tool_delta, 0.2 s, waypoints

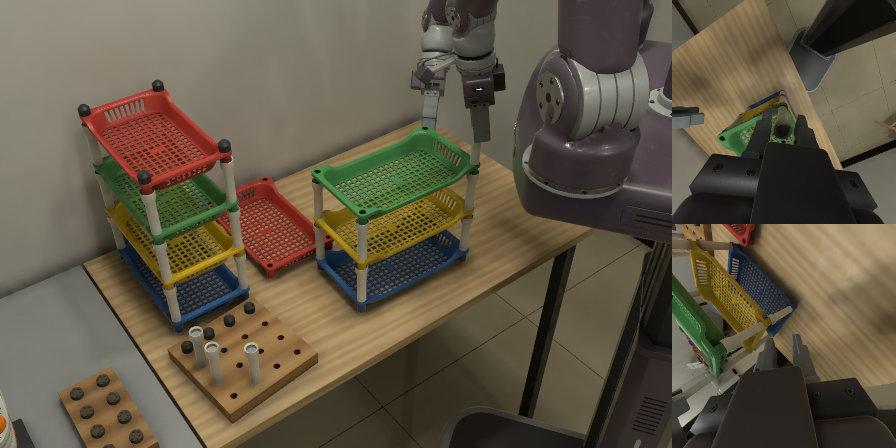R 179 847 1325, -12 79 -60, 14 61 78, 25. L 242 715 1112, 17 98 0, -5 1 -100, 34. Base. Camera 1037, -1 64 77, 100 2 0

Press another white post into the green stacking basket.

R500500500 L499500480500500500500 B500500500
